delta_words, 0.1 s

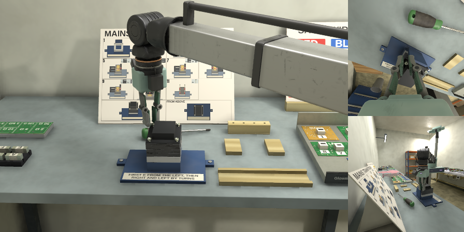R -65 401 871, 0 100 0, 89 0 46, 13. Base. Camera 505, -1 41 91, 100 2 0

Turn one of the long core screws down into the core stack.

R left 5 near 4 ccw 39 B500500500
